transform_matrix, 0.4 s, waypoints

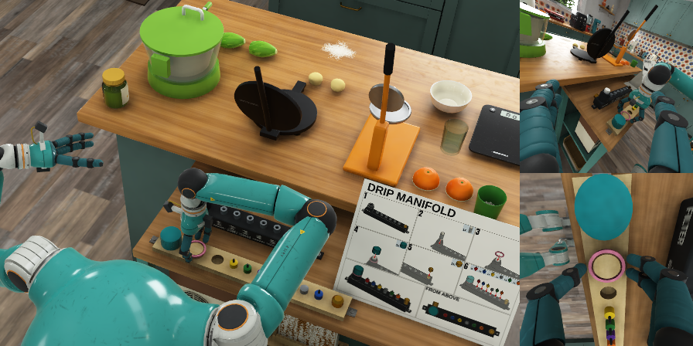R 402 23 837, 1 1 -100, 100 0 1, 57, tips 0 -37 146, 12 36 147, -12 36 147. L 407 301 1054, 65 -75 -14, -68 -65 33, 126, tips 0 75 145, 12 -74 147, -12 -74 147. Base. Camera -696 -577 2365, 66 26 -71, 40 -92 3
right matrix: -0.005 1.000 0.008 0.402 1.000 0.005 0.008 0.023 0.008 0.008 -1.000 0.837; gripper: 0.057; thumb: 0.000 -0.037 0.146; index: 0.012 0.036 0.147; middle: -0.012 0.036 0.147
left matrix: 0.338 -0.683 0.647 0.407 0.115 -0.653 -0.749 0.301 0.934 0.328 -0.142 1.054; gripper: 0.126; thumb: 0.000 0.075 0.145; index: 0.012 -0.074 0.147; middle: -0.012 -0.074 0.147
base: 0.000 0.000 0.000

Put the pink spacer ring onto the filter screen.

right matrix: -0.005 1.000 0.009 0.402 1.000 0.005 0.009 0.023 0.009 0.009 -1.000 0.835; gripper: 0.034; thumb: 0.000 -0.030 0.146; index: 0.012 0.029 0.147; middle: -0.012 0.030 0.147
